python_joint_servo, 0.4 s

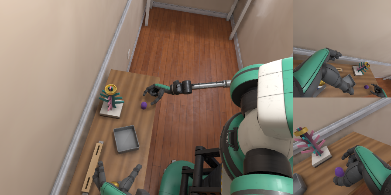R joints -29 46 5 115 16 -17 95, 444 -312 70, 53 63 -57, 76 -65 0, 40, tips 15 9 124, 15 83 125, 6 44 74, -10 40 66, -22 39 60. L joints 13 40 17 129 76 -77 64, 444 197 377, 10 -89 -45, -98 -18 13, 96, tips 15 12 123, 21 -106 124, 4 -106 125, -13 -107 122, -28 -104 102. Torso joints 301. Camera 367 396 1016, 7 -60 -80, -97 -24 9
right.servo_j([-0.512, 0.807, 0.082, 2.001, 0.286, -0.288, 1.659])
right.gripper.move(0.040)
right.move_thumb(0.015, 0.009, 0.124)
right.move_index(0.015, 0.083, 0.125)
right.move_middle(0.006, 0.044, 0.074)
right.move_ring(-0.010, 0.040, 0.066)
right.move_little(-0.022, 0.039, 0.060)
left.servo_j([0.235, 0.692, 0.296, 2.256, 1.332, -1.336, 1.121])
left.gripper.move(0.096)
left.move_thumb(0.015, 0.012, 0.123)
left.move_index(0.021, -0.106, 0.124)
left.move_middle(0.004, -0.106, 0.125)
left.move_ring(-0.013, -0.107, 0.122)
left.move_little(-0.028, -0.104, 0.102)
torso.move(0.301)

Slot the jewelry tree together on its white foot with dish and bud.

right.servo_j([-0.395, 0.727, -0.022, 1.901, 0.234, -0.274, 1.616])
right.gripper.move(0.031)
right.move_thumb(0.015, 0.015, 0.124)
right.move_index(0.015, 0.077, 0.125)
right.move_middle(0.006, 0.043, 0.073)
